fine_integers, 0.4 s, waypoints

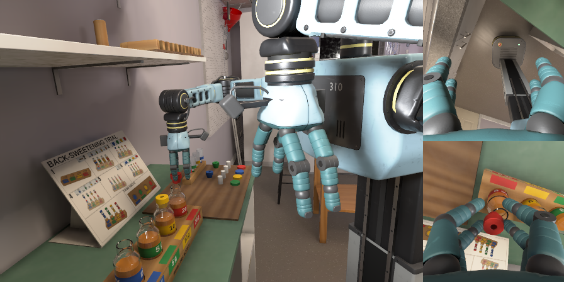R 415 -276 188, -1 0 -100, 20 98 -1, 23, tips 19 -20 131, 19 20 131, -19 21 131, -19 -21 131. L 331 201 330, 0 0 -100, 0 -100 0, 112, tips 19 66 131, 19 -66 131, -19 -66 131, -19 66 131. Base. Camera 517 514 485, -24 -94 -25, -96 26 -6
41530,-27586,18798,-3230,-31184,72,2333,1887,-1954,13103,1857,1999,13064,-1857,2121,13133,-1857,-2110,13122,33136,20099,33017,-31403,-3,23,11170,1857,6611,13104,1857,-6608,13104,-1857,-6609,13104,-1857,6614,13101,0,0,0

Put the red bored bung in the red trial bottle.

42137,-26420,18589,-3222,-31245,-23,2388,1887,-1949,13106,1857,2032,13073,-1857,729,12735,-1857,-814,12723,33069,20066,33050,-31413,-4,11,11170,1857,6611,13104,1857,-6608,13104,-1857,-6609,13104,-1857,6614,13101,5,4,3
